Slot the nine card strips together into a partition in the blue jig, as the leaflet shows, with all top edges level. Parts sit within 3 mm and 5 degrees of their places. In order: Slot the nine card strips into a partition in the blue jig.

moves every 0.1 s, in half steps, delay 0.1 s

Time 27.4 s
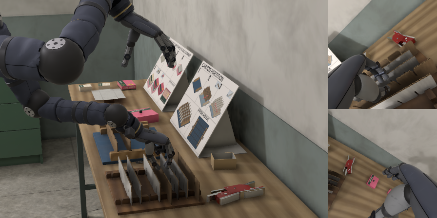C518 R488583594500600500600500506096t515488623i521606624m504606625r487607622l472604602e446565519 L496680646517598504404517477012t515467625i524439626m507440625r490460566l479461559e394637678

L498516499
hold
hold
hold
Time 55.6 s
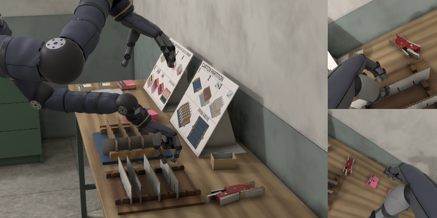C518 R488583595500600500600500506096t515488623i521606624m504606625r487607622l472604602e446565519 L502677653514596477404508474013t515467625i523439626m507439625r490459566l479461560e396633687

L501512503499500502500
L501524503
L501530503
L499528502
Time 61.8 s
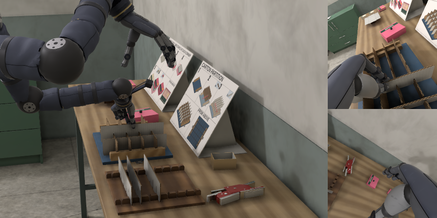C518 R488583595500600500600500506096t515488623i521606624m504606625r487607622l472604602e446565519 L468677731523596514533506406000t515460625i523449626m506447625r490457556l478458551e385637688

L498530499e496500502
L500518500
L500508500
hold
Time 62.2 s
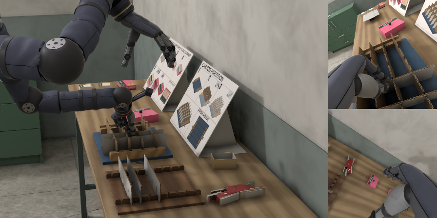C518 R488583595500600500600500507096t515488623i521606624m504606625r487607622l472604602e446565519 L468683731523596514533506406000t515460625i523449626m506447625r490457556l478458551e385637688

hold
L500500500t502485494i498508497m500506497
Lt501495498i499503499m500502499
L500498500t500501500i500499500m500499500
L500496500t500502500i500497500m500498500
L501486498t500502500i501493502m500496500
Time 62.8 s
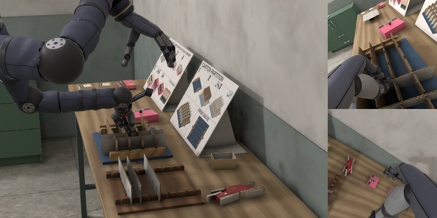C518 R488583595500600500600500507096t515488623i521606624m504606625r487607622l472604602e446565519 L468682731523596514533506406000t515462625i523449626m506446625r490457556l478458551e385637688

L501474498t500503500i500494501m500495500
L500458496500502500500t501506499i501488499m500494500r500500503l500501504
L501450491500506500500t501504500i500491500m500497500r500501503l500501503
L504462477500514500500i500496499r500502507l501502506
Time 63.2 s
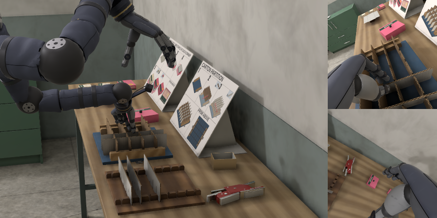C518 R488583594500600500600500506096t515488623i521606624m504606625r487607622l472604602e446565519 L468675730523596514532506405012t515467625i524440626m506440625r490458557l478459552e385637689

L508480463500522500500r500501503l500500503
L513492450500530500500t500499500l500500503
L514496444500534500500i500501499r500500502l500500502
L513500441500536500500e476504505
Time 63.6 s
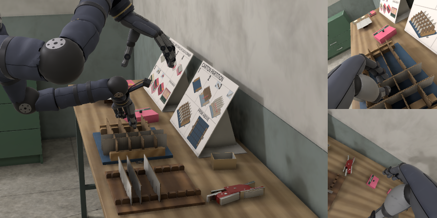C518 R488583595500600500600500506096t515488623i521606624m504606625r487607622l472604602e446565519 L470671722525596510517506402014t515468625i523438626m506439625r490459561l478460556e382638689

L515500442500536500500e480502507
L515500442500536500500r500500502l501500501e482502503
L514500439498536499500r500500502e484502504
L515500442498536499500
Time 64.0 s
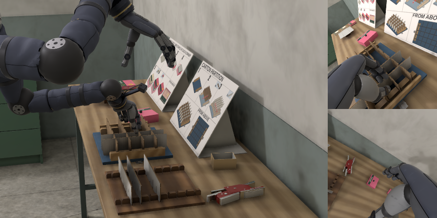C518 R488583595500600500600500506096t515488623i521606624m504606625r487607622l472604602e446565519 L474671709527596503489506401013t515467625i523439625m506439625r490459564l478460558e378638689

L515500442500536500500r500501501l500501501
L516498440500536500500
L515500442500536500500
L515500442500536500500
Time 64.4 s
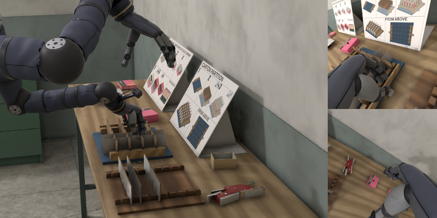C518 R488583595500600500600500506096t515488623i521606624m504606625r487607622l472604602e446565519 L477671695526596495462506408013t515467625i523439625m506439625r490460566l479461559e376639690

L513500441500536500500
L516498440498536499500e505494512
L516498440498536499500e508492514
L515500442500534500500
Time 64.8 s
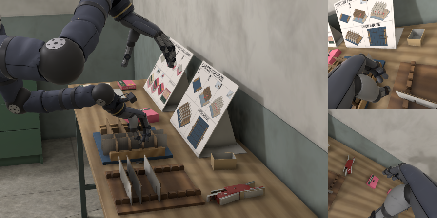C518 R488583595500600500600500506096t515488623i521606624m504606625r487607622l472604602e446565519 L481671680524596487435506424013t515467625i523439625m506439625r490460566l478461560e377637692

L515500442500534500500
L516498440500536500500
L516500440500536500500
L515504442500536500500
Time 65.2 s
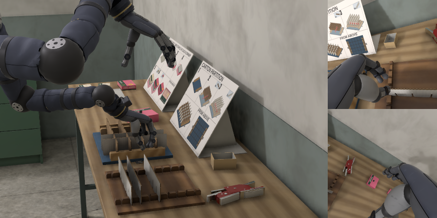C518 R488583595500600500600500506096t515488623i521606624m504606625r487607622l472604602e446565519 L483671668520596483419506441013t515467625i523439625m506439625r490460566l478461560e379637693

L515506442498536499500
L515514446498532499500
L513522454500528500500
L507520467500520500500
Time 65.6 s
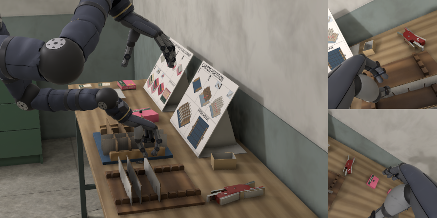C518 R488583595500600500600500506096t515488623i521606624m504606625r487607622l472604602e446565519 L487674654514596477406506467013t515467625i523439625m506439625r490460566l478461560e385635692

L504514481500510500500
L501506494500504500500
L501500498
hold
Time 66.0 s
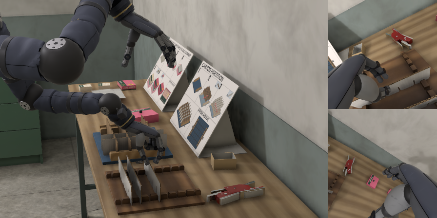C518 R488583594500600500600500506096t515488623i521606624m504606625r487607622l472604602e446565519 L488676650512597477403506475013t515467625i523439625m506439625r490460566l478461560e386635692

hold
L500514500498500499500
L500528500e497500501
L500532500
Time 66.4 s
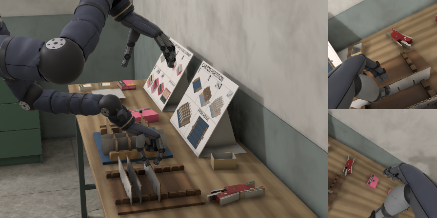C518 R488583594500600500600500506096t515488623i521606624m504606625r487607622l472604602e446565519 L488679650512596476403506475013t515467625i523439625m506439625r490460566l478461560e386635692

L499528502
L498516499
hold
L500500500
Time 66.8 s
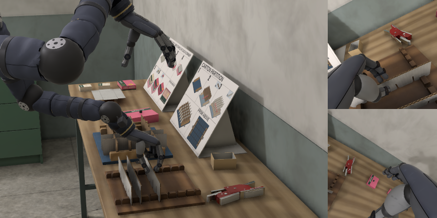C518 R488583595500600500600500506096t515488623i521606624m504606625r487607622l472604602e446565519 L488683650513596476403506475013t515467625i523439625m506439625r490460566l478461560e385635691

hold
Lt500495499i500503500m500504500
Lt500494499i500504500m500505500
Lt500494500i500504500m500505500
Li500504500m500505500
Lt500497500i500504500m500505500
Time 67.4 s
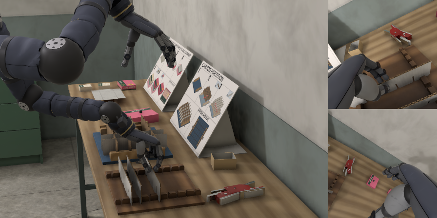C518 R488583595500600500600500506096t515488623i521606624m504606625r487607622l472604602e446565519 L488683650513596476403506475004t515462624i523442625m506444625r490460566l478461560e385636691

Lt500499500i500504500m500501500
Lt500500499i500505500
Lt500495498i500501499m500503498
Lt501488496i499503498m500506497r500499498l501499498
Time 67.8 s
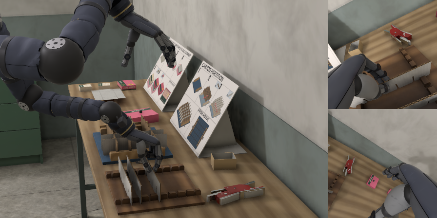C518 R488583595500600500600500506096t515488623i521606624m504606625r487607622l472604602e446565519 L488683650513596476403506475001t515462625i524446626m506446626r490460566l478461560e385636691

Lt502481494i498505497m499509496r500500497
L500498500t502482493i498507497r500500497l501500497
L500486500t501483494m499509496r500500497l501500497
L500468500m500510495r500500497
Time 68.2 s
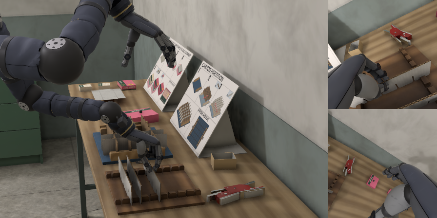C518 R488583595500600500600500506096t515488623i521606624m504606625r487607622l472604602e446565519 L488683650513596476403506475000t515459624i523446625m506446625r490460563l479461557e385636691

L502444501r500500497l500500498
L501424503r500500497l500500498
L498426511
L496440523500496500500r500499498l500499498
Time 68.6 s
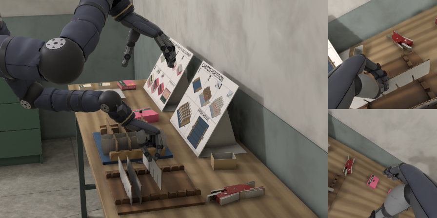C518 R488583595500600500600500506096t515488623i521606624m504606625r487607622l472604602e446565519 L488669651513596476404507475000t515459624i523446625m507447625r490460559l479461554e387633695

L490464541499488502500
L485486558500482500500
L481498570500474500500r499499498l500499499e471498522
L479500573500466500500e470500515
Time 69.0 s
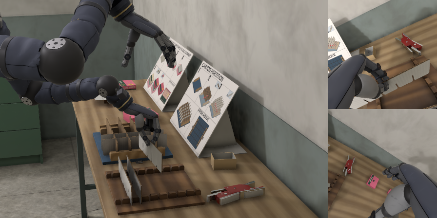C518 R488583594500600500600500507096t515488623i521606624m504606625r487607622l472604602e446565519 L486663659515596477406506467000t515459624i523446625m507447625r490459558l479460553e384632698

L480500571500462500500e473504507
L481502570502462501500r500498499l500499499
L482502571502462501500
L481500572502462501500
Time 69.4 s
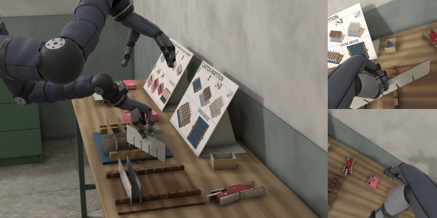C518 R488583595500600500600500506096t515488623i521606624m504606625r487607622l472604602e446565519 L482663675520596482419506442000t515459624i523446625m507447625r490458556l478458551e378633701

L480500571502464501500
L480500571501464498500
L480502571501462498500e489500503
L482500571502462501500
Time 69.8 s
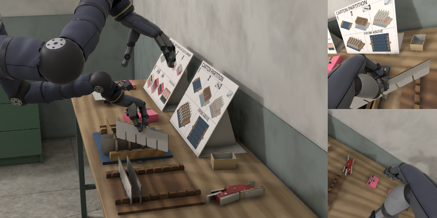C518 R488583595500600500600500506096t515488623i521606624m504606625r487607622l472604602e446565519 L478663692525596489438507422000t515459624i523446625m507447625r490457556l478458551e374634701

L482500571502464501500
L482502571500464500500
L481502570500462500500
L481500570502462501500
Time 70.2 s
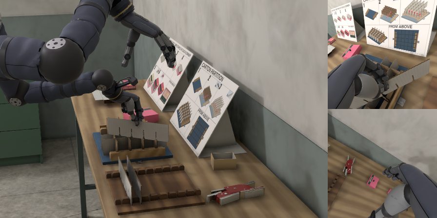C518 R488583595500600500600500506096t515488623i521606624m504606625r487607622l472604602e446565519 L474663708527596496463507407000t515459624i523446625m507447625r490457556l478458551e373634701

L482498571502464501500e510496503
L482500571502464501500e513494505
L483500573502462501500e515496502
L482500571500462500500e518496501
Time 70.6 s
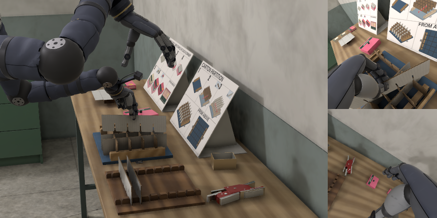C518 R488583595500600500600500506096t515488623i521606624m504606625r487607622l472604602e446565519 L470663725526596505491507401000t515459624i523446625m507447625r490457556l478458551e375634701

L484500564501464498500e520494502
L486500556503468499500
L490502541502476501500
L494502522500484500500
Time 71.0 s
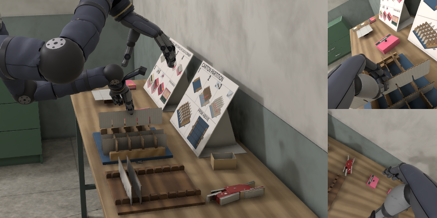C518 R488583595500600500600500506096t515488623i521606624m504606625r487607622l472604602e446565519 L466664739525596512518508402000t515459624i523446625m507447625r490457556l478458551e379632701

L498500508500492500500
hold
hold
hold
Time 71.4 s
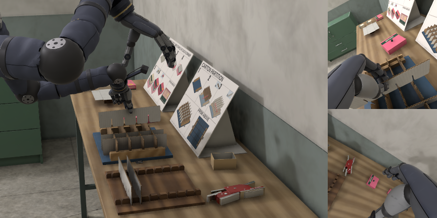C518 R488583595500600500600500506096t515488623i521606624m504606625r487607622l472604602e446565519 L466664742524596514525508404000t515459624i523446625m507447625r490457556l478458551e381632701

L500500500502502501500
L501502498502504504500t502484494i499507498m498511495
L499506497502504504500
L499510497502504501500
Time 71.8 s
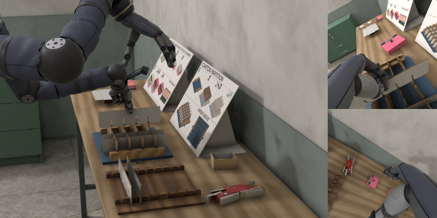C518 R488583595500600500600500506096t515488623i521606624m504606625r487607622l472604602e446565519 L466664742522596515523509403000t516459624i524446625m506448625r490457556l478458551e381632701

L501520498502502501500
L500530500m500508495
L500536500
L500540500
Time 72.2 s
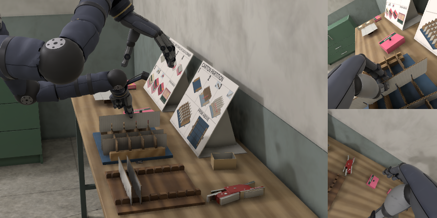C518 R488583595500600500600500506096t515488623i521606624m504606625r487607622l472604602e446565519 L466669742522596515522511403000t516460624i524446626m506448625r490457556l478458551e381633700

L500540500
L498540499
L498538499
L498548499
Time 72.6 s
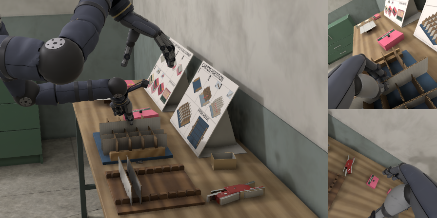C518 R487583594500600500600500506096t515488623i521606624m504606625r487607622l472604602e446565519 L465678742522596516522511403000t517459624i524446626m506448625r490457556l478458551e380634698

L502538501
L502524501
hold
hold
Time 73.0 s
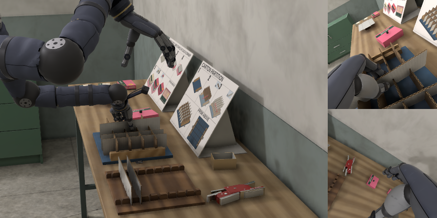C518 R487583594500600500600500507096t515488623i521606624m504606625r487607622l472604602e446565519 L466681742522596516522511403000t517460624i524446626m506448624r490457555l478458551e381634697

L500516500t499484494i498507497
hold
L498514499
L498504499
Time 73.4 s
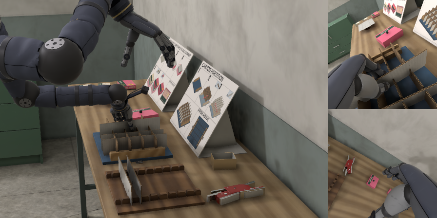C518 R487583594500600500600500507096t515488623i521606624m504606625r487607622l472604602e446565519 L466681742522596516522511403000t517459624i523446625m506448624r490457555l478458551e381634697

L500490500e497496510
L502466501
L500440500
L498444499
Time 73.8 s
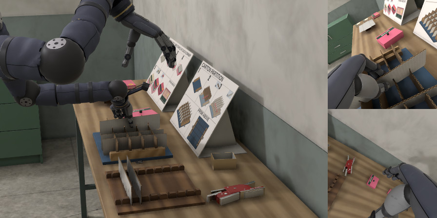C518 R488583595500600500600500506096t515488623i521606624m504606625r487607622l472604602e446565519 L466676742522596515522511403000t517460624i523446625m506448625r490457556l478458551e380634698

L498462499t498484494i499508497
L500482500
hold
hold
